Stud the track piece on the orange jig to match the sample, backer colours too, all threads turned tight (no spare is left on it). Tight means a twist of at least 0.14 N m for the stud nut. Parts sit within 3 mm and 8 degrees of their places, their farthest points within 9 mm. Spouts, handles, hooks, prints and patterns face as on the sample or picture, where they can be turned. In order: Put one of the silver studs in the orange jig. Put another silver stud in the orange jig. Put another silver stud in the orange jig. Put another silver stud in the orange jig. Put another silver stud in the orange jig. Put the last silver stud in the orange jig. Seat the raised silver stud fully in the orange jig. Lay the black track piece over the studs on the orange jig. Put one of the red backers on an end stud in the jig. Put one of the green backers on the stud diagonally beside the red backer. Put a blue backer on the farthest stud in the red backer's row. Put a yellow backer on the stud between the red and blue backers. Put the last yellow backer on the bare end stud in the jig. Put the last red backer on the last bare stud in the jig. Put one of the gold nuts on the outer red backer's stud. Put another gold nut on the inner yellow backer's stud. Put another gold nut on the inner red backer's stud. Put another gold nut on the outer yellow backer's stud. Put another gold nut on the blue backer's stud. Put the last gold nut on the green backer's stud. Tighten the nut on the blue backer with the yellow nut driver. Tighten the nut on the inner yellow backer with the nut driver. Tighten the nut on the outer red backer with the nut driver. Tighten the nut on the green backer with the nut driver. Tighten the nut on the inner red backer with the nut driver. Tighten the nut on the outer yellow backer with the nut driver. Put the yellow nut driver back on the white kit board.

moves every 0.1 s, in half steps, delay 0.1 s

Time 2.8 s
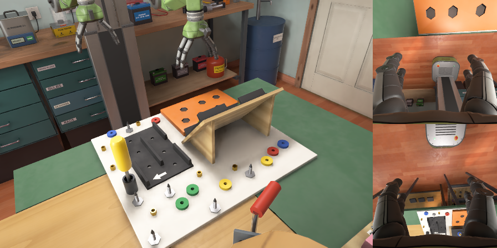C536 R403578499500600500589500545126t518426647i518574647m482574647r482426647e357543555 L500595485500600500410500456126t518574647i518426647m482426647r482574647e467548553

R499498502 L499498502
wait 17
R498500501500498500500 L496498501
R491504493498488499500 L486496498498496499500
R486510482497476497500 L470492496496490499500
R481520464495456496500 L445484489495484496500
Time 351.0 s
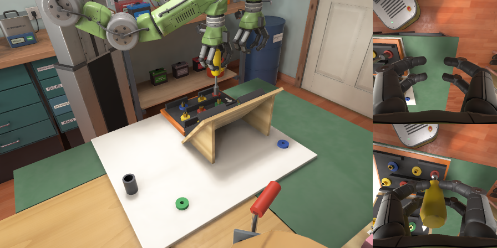C536 R516595462500600500579500561013t519485630i518515631m482515630r482484631e442554451 L552593489500600500586500551030t518523631i518477631m482478630r482523631e481541520

R497498500500606500500
R497498500500606500500
R497498500500606500500
R497498500500598500500
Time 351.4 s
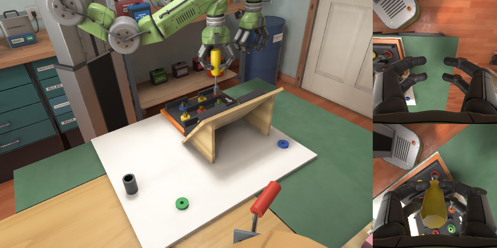C536 R516595462500600500599500488014t519485630i518515631m482515630r482484631e443557451 L552593489500600500586500551030t518523631i518477631m482478630r482523631e481541520

R497498500502584499500
R497498500502564499500
R497498500500546500500
R497498500500524500500
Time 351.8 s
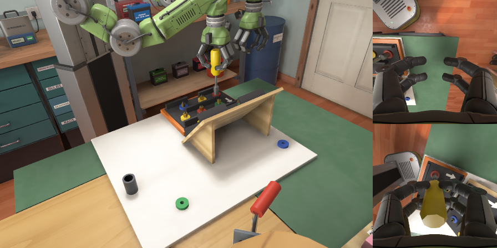C536 R516595462500600500578500437014t519485630i518515631m482515630r482484631e444559451 L552593489500600500586500551030t518523631i518477631m482478630r482523631e481541520

R497498500499508498500
hold
hold
hold
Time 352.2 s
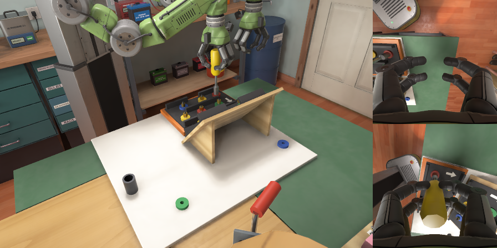C536 R516595462500600500573500432014t519485630i518515631m482515630r482484631e444560451 L552593490500600500586500551030t518523631i518477631m482478630r482523631e481541520

hold
Rt500504498i500490495m500491496r500511495
R499496498500498500500t500500501i500499500m500499500r500501500
R499496498500496500500t500499500i500501500m500501500r500499500
R497496500500492500500t500498500i500502500m500502500r500498500
R497498500500484500500t500497500i500503500m500503500r500497500
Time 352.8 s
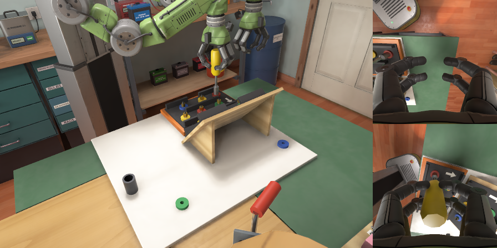C536 R516595462500600500574500433015t519484631i518515631m482515631r482483632e444559451 L552593489500600500586500551030t518523631i518477631m482478630r482523631e481541520

R497498500500470500500t500497500i500503500m500503500r500497500
R497498500500446500500t500496500i500505500m500505500r500496500
R497498500500422500500i500504499r500498499
R497498500500404500500
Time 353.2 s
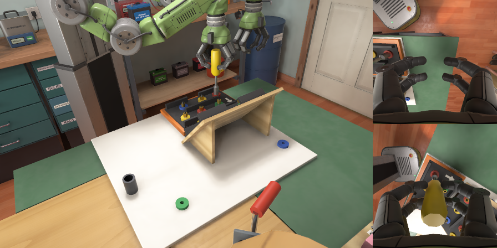C536 R516595462500600500591500458023t519480631i518519631m482519631r482479632e444558451 L552593490500600500586500551030t518523631i518477631m482478630r482523631e481541520

R496500498500392500500
R497498500500386500500t499500500
R497498500500386500500
R497498500500386500500
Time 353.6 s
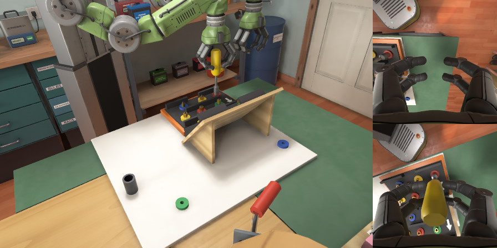C536 R516595462500600500594500535026t519479631i518521630m482521631r482479631e443556451 L552593489500600500586500551030t518523631i518477631m482478630r482523631e481541520

R497500500500386500500
R497498500500386500500
R497498500500384500500
R497498500500384500500
